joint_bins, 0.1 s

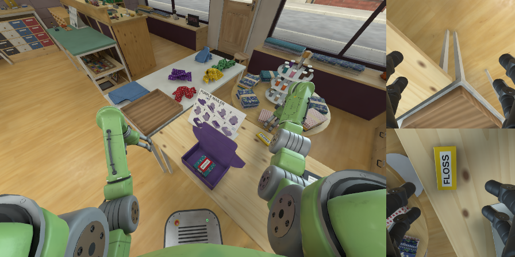R joints 34 40 33 31 133 130 -17, 565 -532 163, 0 0 -100, -42 91 0, 84, tips 18 -50 146, 18 50 147, -18 50 147, -18 -49 147. L joints 10 -34 91 63 65 -153 -35, 450 254 196, 10 0 -100, 0 100 0, 117, tips 19 67 147, 18 -66 147, -18 -66 147, -18 67 147. Torso joints 738. Base. Camera 109 -10 777, 61 -4 -80, -7 -100 0

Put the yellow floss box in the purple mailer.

128 128 128 128 128 128 128 170 128 128 128 128 128 128 128 128 128 128 128 128 128 128 128 128 128 128 128 236 128 128 128 128 128 128 128 128 128 128 128 128 128 129 125 130
